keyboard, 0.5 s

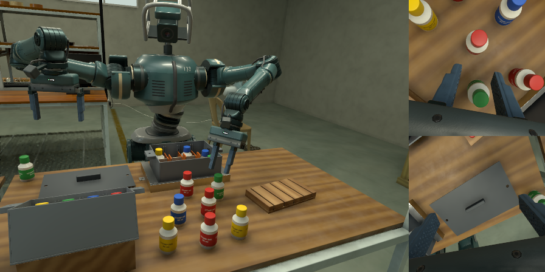R -407 218 758, -1 100 0, -100 -1 -9, 110. L 67 355 760, -21 91 -34, -86 0 52, 42. Base. Camera 492, 2 32 95, 100 -6 0

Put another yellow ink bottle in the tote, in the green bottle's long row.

L> d46 f5 s107 k2 q26 z3
